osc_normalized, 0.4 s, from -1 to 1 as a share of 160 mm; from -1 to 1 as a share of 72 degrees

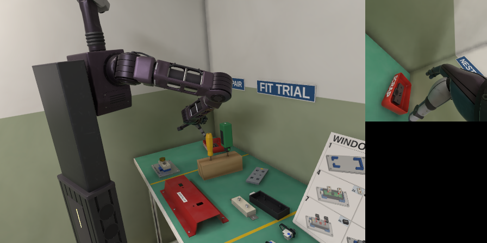R 487 -110 157, 54 -9 -84, 68 64 37, 81, tips 13 -11 103, 20 90 104, 5 90 105, -8 33 55, -18 33 50. Base. Camera -422 -871 549, 68 68 -28, 68 -73 -11

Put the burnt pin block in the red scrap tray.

[-0.001, 0.001, -0.008, 0.000, 0.000, 0.000, -1.00, 0.000, 0.000, 0.000, 0.000, 0.000, 0.000, 0.000, 0.000, 0.000, 0.000, 0.000, 0.000, 0.000, 0.000, 0.000, 0.000, 0.000, 0.000]
